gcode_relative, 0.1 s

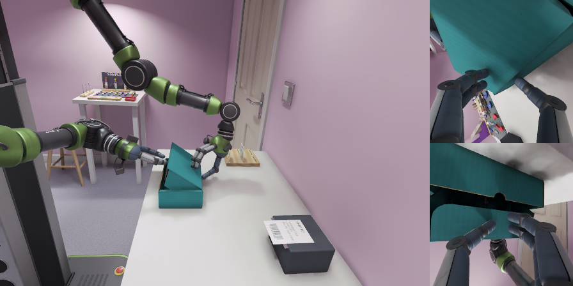R 374 12 931, 83 32 -47, -43 89 -15, 19, tips 0 -17 144, 12 19 147, -12 19 146. L 508 6 899, -62 -55 -57, 53 25 -81, 46, tips 0 33 145, 12 -29 146, -12 -32 146. Base. Camera 455 -699 1304, 12 91 -39, 99 -10 7

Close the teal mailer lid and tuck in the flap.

T1 G91 G1 X-2.2 Y0.4 Z-5.0 A0.0 B0.0 C0.0 S22.0
T1 M100 (thumb) 0.0 -0.1 1.1
T2 G91 G1 X-1.5 Y-0.5 Z-0.5 A1.2 B-1.7 C0.7 S46.1
T2 M100 (index) 0.0 -1.6 0.6
